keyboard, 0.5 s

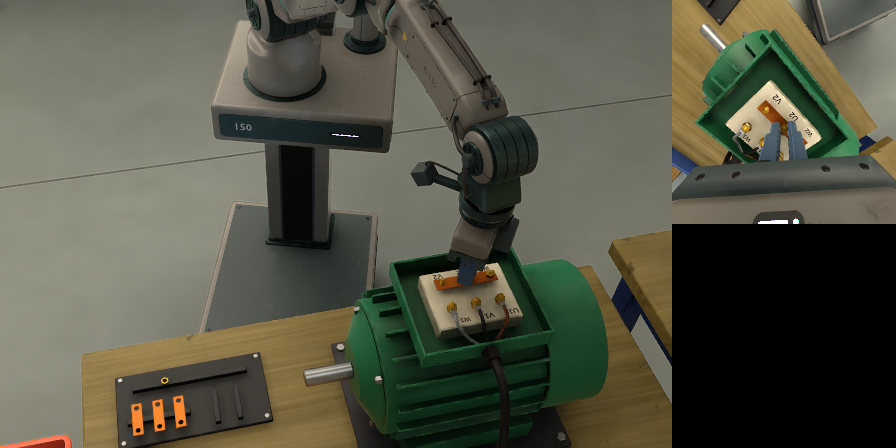R 202 837 679, -2 100 0, 40 1 91, 10. Camera 1128, 2 74 67, 100 -3 0

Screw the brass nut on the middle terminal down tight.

> k1 e58 x10
